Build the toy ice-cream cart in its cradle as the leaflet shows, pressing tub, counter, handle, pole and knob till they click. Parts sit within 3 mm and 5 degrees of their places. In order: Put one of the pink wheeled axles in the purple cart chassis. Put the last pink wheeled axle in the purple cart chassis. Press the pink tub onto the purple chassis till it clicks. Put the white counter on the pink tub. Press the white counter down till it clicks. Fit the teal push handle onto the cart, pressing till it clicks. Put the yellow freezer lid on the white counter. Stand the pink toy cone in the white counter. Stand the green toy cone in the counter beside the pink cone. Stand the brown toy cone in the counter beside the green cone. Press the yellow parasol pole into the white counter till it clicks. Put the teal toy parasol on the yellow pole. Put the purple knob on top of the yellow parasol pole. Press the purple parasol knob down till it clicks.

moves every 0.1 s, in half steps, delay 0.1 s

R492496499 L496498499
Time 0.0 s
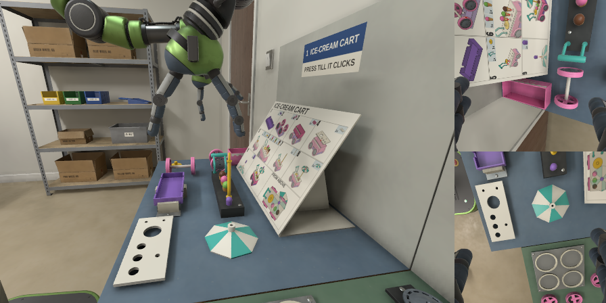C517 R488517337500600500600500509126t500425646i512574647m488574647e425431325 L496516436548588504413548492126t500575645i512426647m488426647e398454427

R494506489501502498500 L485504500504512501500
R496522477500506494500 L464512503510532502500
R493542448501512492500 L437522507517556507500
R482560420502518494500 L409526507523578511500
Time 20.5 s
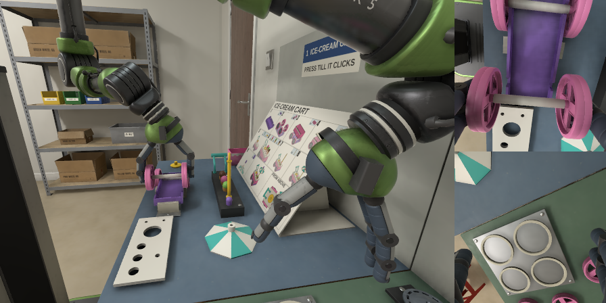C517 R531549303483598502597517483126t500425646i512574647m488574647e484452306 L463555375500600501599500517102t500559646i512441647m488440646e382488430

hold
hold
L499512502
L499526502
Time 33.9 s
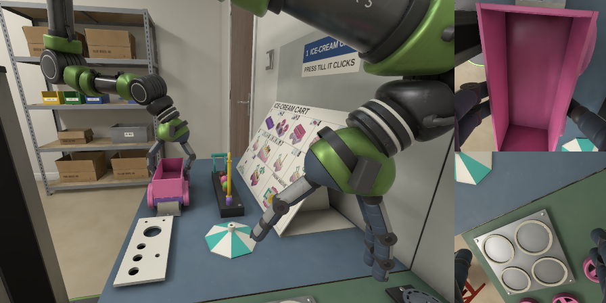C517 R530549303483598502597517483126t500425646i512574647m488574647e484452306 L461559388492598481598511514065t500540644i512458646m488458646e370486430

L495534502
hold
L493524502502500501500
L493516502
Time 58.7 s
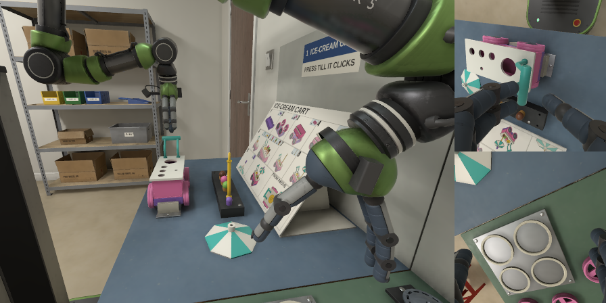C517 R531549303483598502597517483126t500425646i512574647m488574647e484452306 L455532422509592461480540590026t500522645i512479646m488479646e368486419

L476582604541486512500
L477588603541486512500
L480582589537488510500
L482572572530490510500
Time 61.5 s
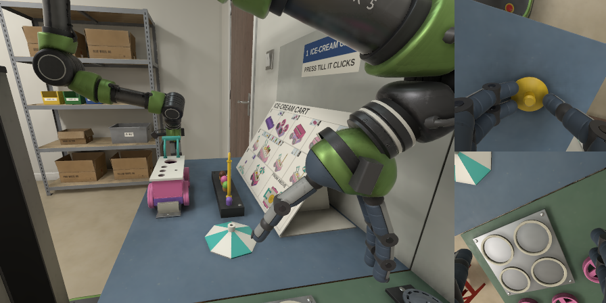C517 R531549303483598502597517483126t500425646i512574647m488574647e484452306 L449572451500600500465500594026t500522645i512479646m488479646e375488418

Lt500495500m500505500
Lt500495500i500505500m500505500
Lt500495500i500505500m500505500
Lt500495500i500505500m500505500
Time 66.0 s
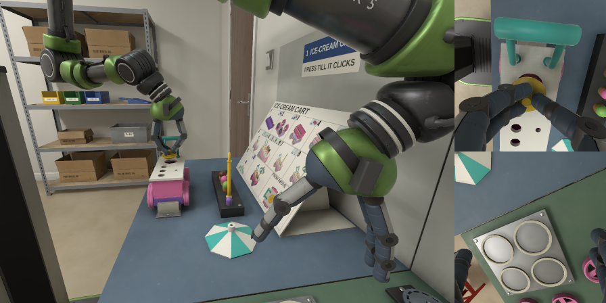C517 R531549303483598502597517483126t500425646i512574647m488574647e484452306 L460544397500600500599500516001t500509645i512494646m488489647e366485435

L500524504
L499524502502500501500
L499516502
hold
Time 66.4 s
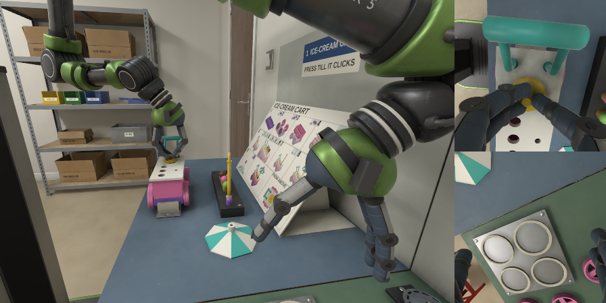C517 R531549303483598502597517483126t500425646i512574647m488574647e484452306 L460549397499600502599500516001t500509645i512494646m488489647e367485434

hold
hold
Lt500496498i500501499m500505498
Lt500499500i500501500m500501500
Lt500502500i500498500m500498500
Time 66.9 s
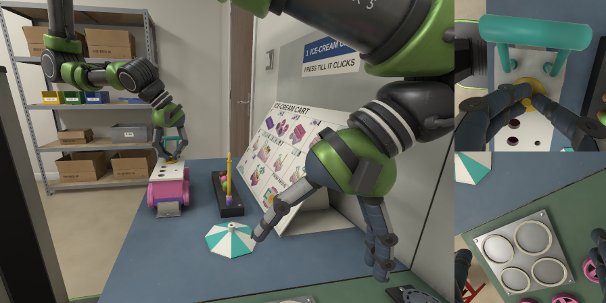C517 R530549303483598502597517483126t500425646i512574647m488574647e484452306 L460549397500600502599500516002t500510645i512493646m488489646e367485434

Lt500503500i500497500m500497500
Lt500504500i500496500m500496500
Lt500509500i500489500m500492500
Lt500515500i500482500m500485500
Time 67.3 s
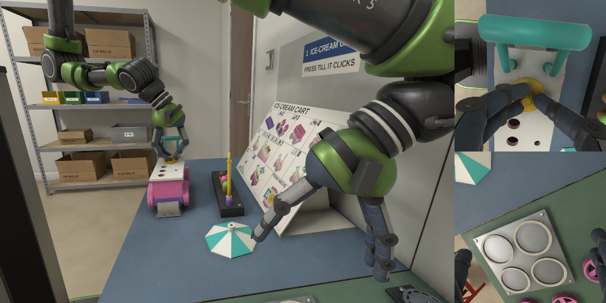C517 R530549303483598502597517483126t500425646i512574647m488574647e484452306 L460549397500600502599500516008t500513645i512490646m488486646e367485434

Lt500516500m500485500
Lt500508500i500492501m500487500
Lt500501500i500498501m500491500
L498486499t500497500m500502500
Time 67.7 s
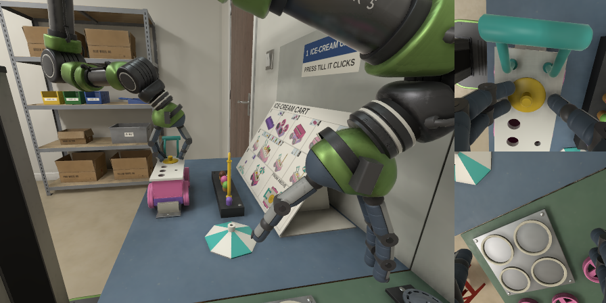C517 R531549303483598502597517483126t500425646i512574647m488574647e484452306 L460549397499600502599500516038t500528645i512475646m488470646e367485434

L498464499i500501500m500506500
L507452498m500507500
L525456497
L555476496500502500500
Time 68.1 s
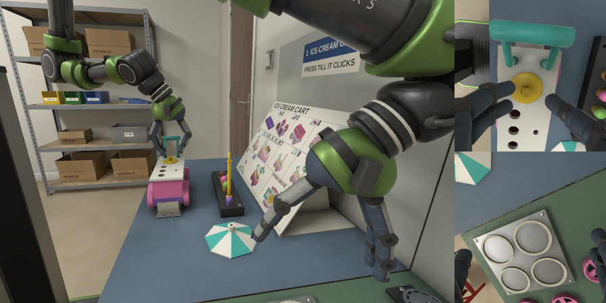C517 R530549303483598502597517483126t500425646i512574647m488574647e484452306 L461543397500600502599500516033t500525645i512475647m488474646e367485434

L591502498500506500500
L617524499498508499500
L627538501498508499500
L620542502498506499500
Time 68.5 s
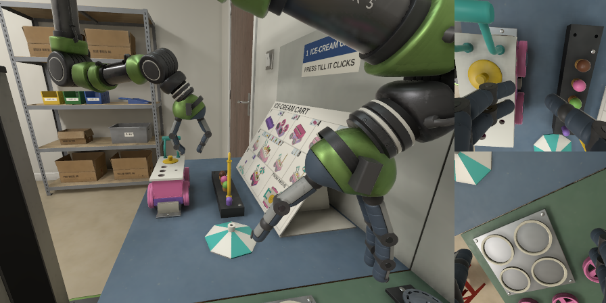C517 R530549303483598502597517483126t500425646i512574647m488574647e484452306 L478544397499600501599500513032t500525645i512475647m488476646e378488427

L608544504498506499500
L585540503
L558534501499504497500
L532526500
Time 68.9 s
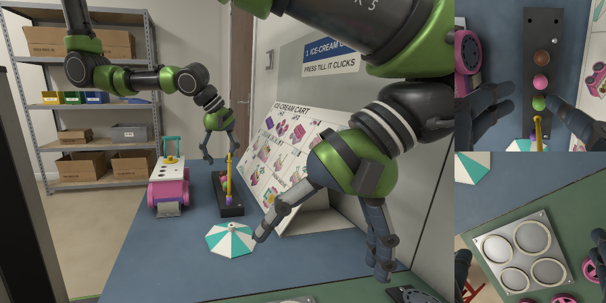C517 R531549303483598502597518483126t500425646i512574647m488574647e484452306 L497552397499600501600501510032t500525645i512476647m488476646e396489420

L513520501
L504512501
hold
hold
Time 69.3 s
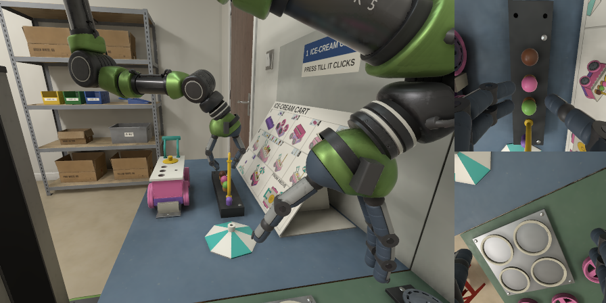C517 R531549303483598502597518483126t500425646i512574647m488574647e484452306 L500556397500600500600500509032t500525645i512476647m488476646e400489419

hold
L497522501
L497542501
L497552501
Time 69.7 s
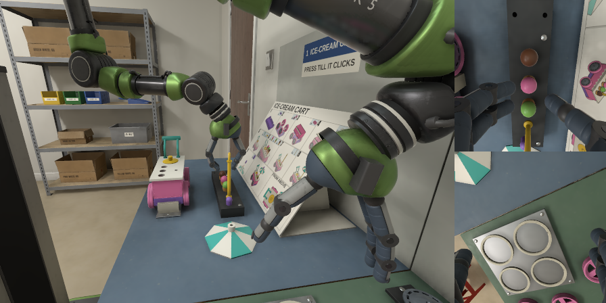C517 R531549303483598502597517483126t500425646i512574647m488574647e484452306 L500558397500600500600500509032t500525645i512476647m488476646e400489419

L497546501
L497534501
L497522501
hold
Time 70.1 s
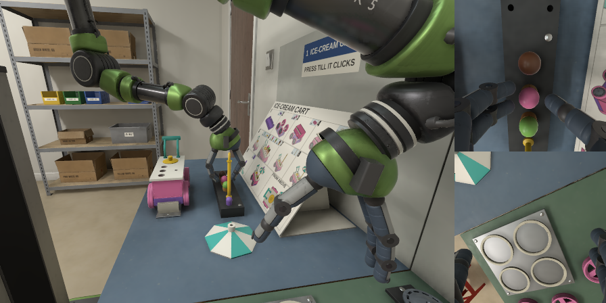C517 R531549303483598502597518483126t500425646i512574647m488574647e484452306 L500566397500600500600500509032t500525645i512476647m488476646e402488418

hold
hold
Lt500496500i500504500m500504500
Lt500489500i500511500m500511500
Lt500498500i500503500m500502500
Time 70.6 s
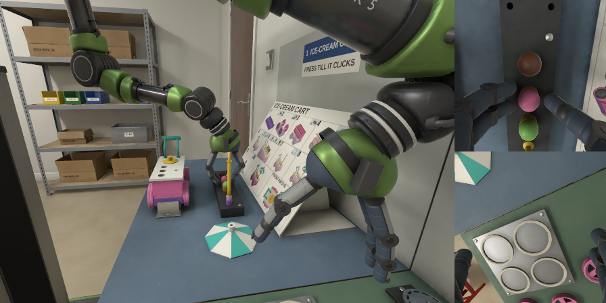C517 R531549303483598502597518483126t500425646i512574647m488574647e484452306 L500567397500600500600500509028t500523645i512477647m488477646e402488418

Lt500498500i500503500m500502500
Lt500496500i500505500m500505500
Lt500495500m500505500
Lt500496500m500505500
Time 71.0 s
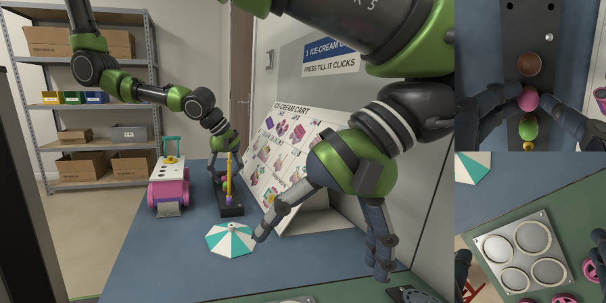C517 R531549303483598502597518483126t500425646i512574647m488574647e484452306 L500567397500600500600500509017t500518646i512484647m488483647e402488418

Lt500497499i500502499m500502499
Lt500493497i500505498m500505498
Lt500489495i500508496m500508496
L497496501m500508497
L497480501t500489496i500509497m500509497
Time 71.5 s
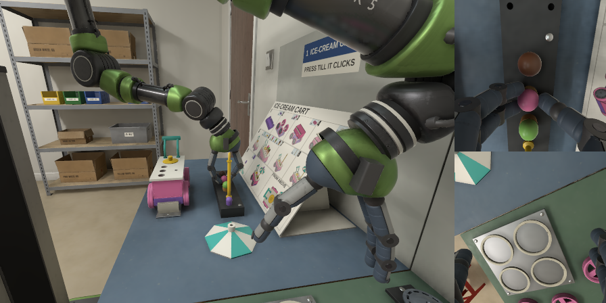C517 R531549303483598502597518483126t500425646i512574647m488574647e484452306 L500567397500600500600500509015t500516645i512485647m488484646e402488418

L496460500
L490444498
L478434496500502500500
L455432489500506500500
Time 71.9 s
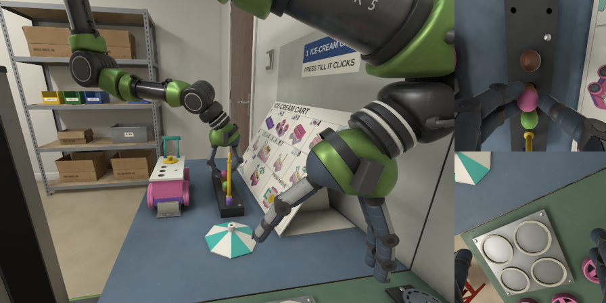C517 R531549303483598502597518483126t500425646i512574647m488574647e484452306 L500561397500600500600500509014t500516645i512485647m488484646e400489419

L434430482500510500500
L418430478500512500500
L408430476500512500500
L394434473499512502500
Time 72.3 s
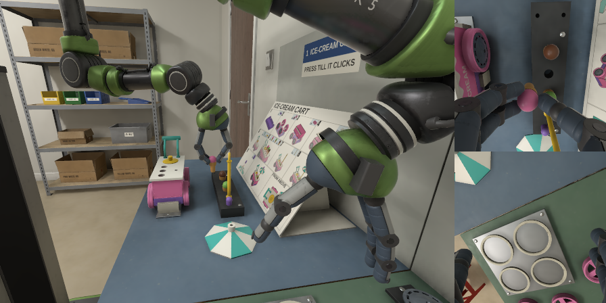C517 R531549303483598502597518483126t500425646i512574647m488574647e484452306 L490549394501600500600499504014t500516645i512485647m488484646e390489422

L384442471499514502500
L384460471499514502500
L392480474499514502500
L417500480499510502500
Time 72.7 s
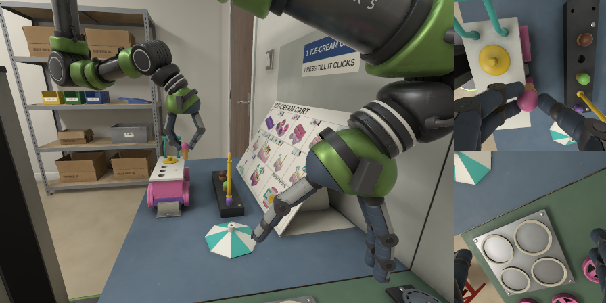C517 R530549303483598502597518483126t500425646i512574647m488574647e484452306 L470538389501600500600499495014t500516645i512485647m488484646e375488429

L445512487
L472518493
L488516497500502500500
L494510500
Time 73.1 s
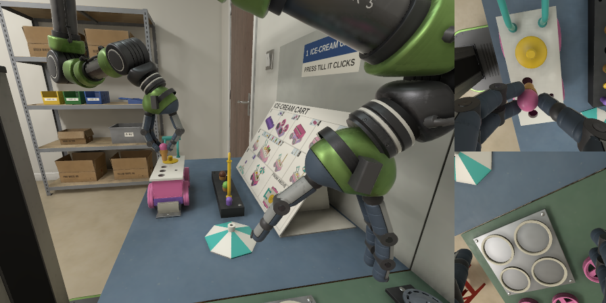C517 R530549303483598502597517483126t500425646i512574647m488574647e484452306 L458539386500600500600500491014t500516645i512485647m488484646e369486436

hold
hold
hold
hold
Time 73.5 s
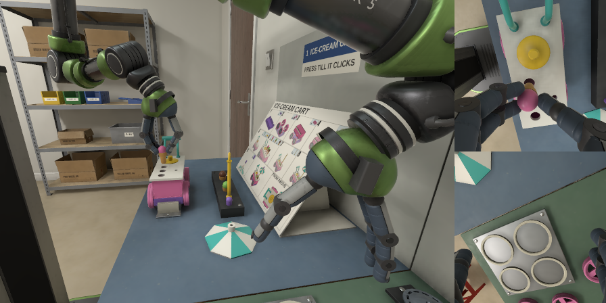C517 R530549303483598502597517483126t500425646i512574647m488574647e484452306 L458540386500600500600500490014t500516645i512485647m488484646e369485436

L500512500500500504500
L502524501502500507500
L502532501
L499532502
L497528501
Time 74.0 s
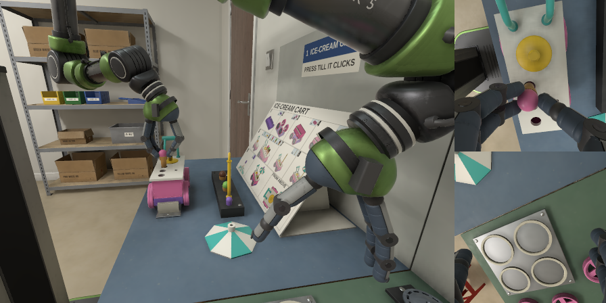C517 R530549303483598502597517483126t500425646i512574647m488574647e484452306 L458544386497600501599503490014t500516645i512485647m488484646e370486435

L497520501
L497512501
hold
hold
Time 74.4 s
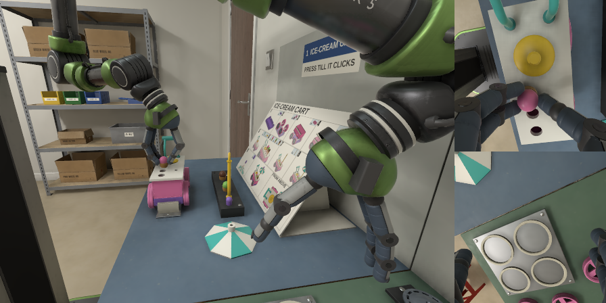C517 R531549303483598502597517483126t500425646i512574647m488574647e484452306 L458548386497600501599503490014t500516645i512485647m488484646e371486435

hold
Lt500493498i500507498m500507498
Lt500498499i500502499m500502499
Lt500501500i500499500m500499500
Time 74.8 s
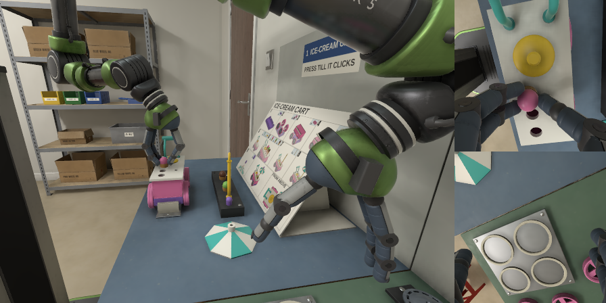C517 R531549303483598502597518483126t500425646i512574647m488574647e484452306 L458548386497600501599503490014t500516645i512485647m488484646e371486435

Lt500502500i500498500m500498500
Lt500503500i500497500m500497500
Lt500504500i500496500m500496500
Lt500506500i500492500m500493500
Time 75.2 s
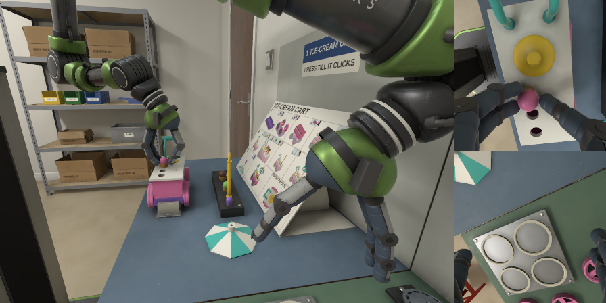C517 R531549303483598502597517483126t500425646i512574647m488574647e484452306 L458548386497600501599503490020t500519645i512482647m488481646e371486435

Li500494500m500495500
hold
hold
L498494499t500501500
L498476499
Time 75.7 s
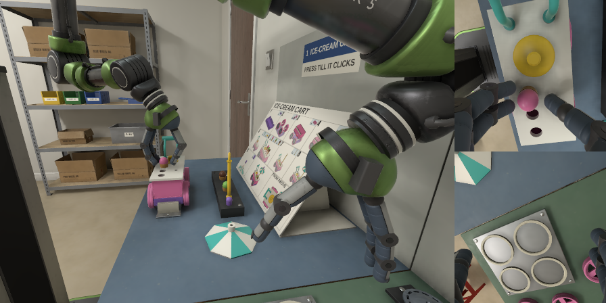C517 R531549303483598502597517483126t500425646i512574647m488574647e484452306 L458548386497600501599503490031t500524645i512476647m488476647e371486435

L500456500
L510448502500498500500
L525452503500496500500
L555472502498492499500
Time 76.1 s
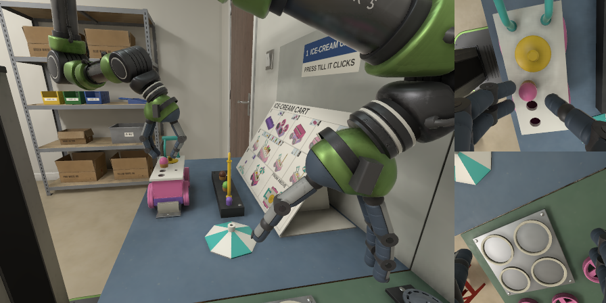C517 R530549303483598502597517483126t500425646i512574647m488574647e484452306 L459542386497600501599503490032t500525645i512476647m488476647e371486435

L585496503499490497500
L613518504499486497500
L623532504501486498500
L621538505500484496500
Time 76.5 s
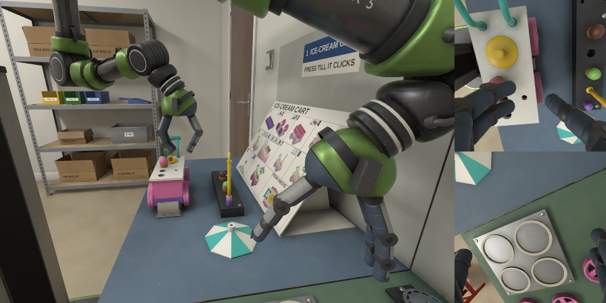C517 R530549303483598502597517483126t500425646i512574647m488574647e484452306 L473540386498600500600502496032t500525645i512476647m488476647e380488427

L610542505500486496500
L593542505500488496500
L577544502500490496500
L552540504
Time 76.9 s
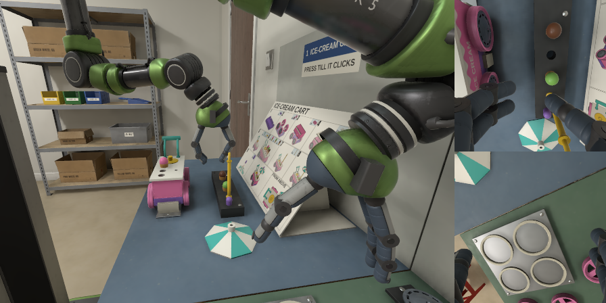C517 R531549303483598502597518483126t500425646i512574647m488574647e484452306 L494548387499600500600501505032t500525645i512476647m488476647e397489419

L532532502501496498500
L514522501
L504516501
L499508502
